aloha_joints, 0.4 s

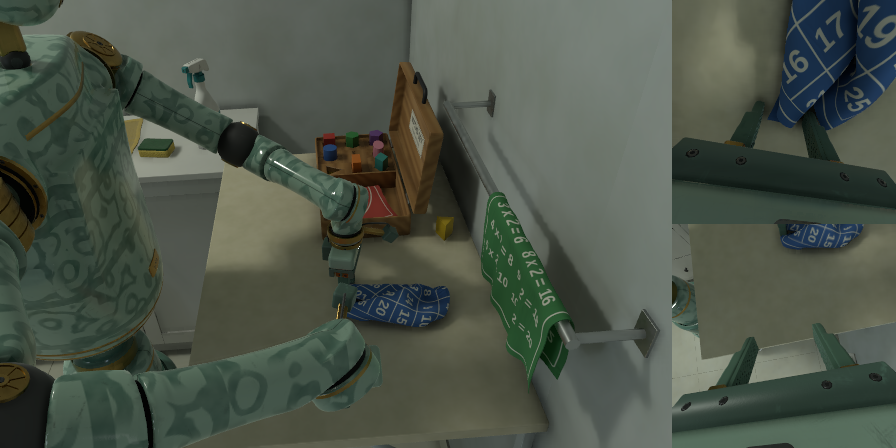R joints 102 68 -114 96 146 -70 -58, 450 -299 180, 1 58 -82, 100 -1 0, 69. L joints 55 7 -64 67 82 -109 69, 498 46 12, 0 -1 -100, -27 -96 1, 49. Torso joints 399. Base. Camera 437 -788 805, 4 80 -60, 100 -8 -4
[0.962, 0.128, -1.117, 1.165, 1.439, -1.900, 1.212, 0.44, 1.776, 1.181, -1.994, 1.676, 2.557, -1.216, -1.011, 0.63, 0.399, 0.000, 0.000, 0.000]

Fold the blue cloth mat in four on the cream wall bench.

[0.962, 0.124, -1.118, 1.154, 1.435, -1.894, 1.205, 0.27, 1.775, 1.181, -1.994, 1.674, 2.558, -1.217, -1.012, 0.63, 0.399, 0.000, 0.000, 0.000]
